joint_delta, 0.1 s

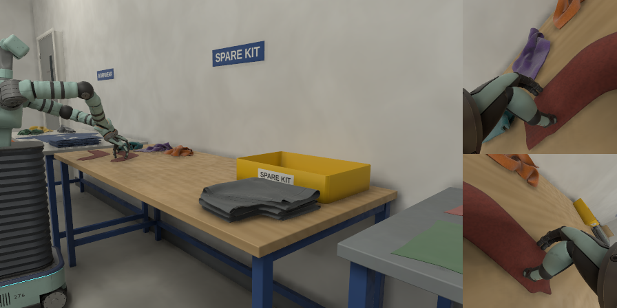R joints 101 28 -123 82 -134 75 -67, 565 -144 21, 2 -2 -100, 72 -70 3, 53, tips 13 7 104, 18 72 105, 4 72 105. L joints 72 27 -74 64 56 -72 96, 645 95 20, 2 0 -100, -98 -18 -2, 53, tips 13 -6 104, 18 -72 106, 3 -73 105. Torso joints 253. Base. Camera 54 -2129 349, 54 83 -16, 84 -54 0

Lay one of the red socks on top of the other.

R489496500492494494507501t500500500i500501500m500500500 L494493498488490512497501t500500500i500499500m500500500 B500500500
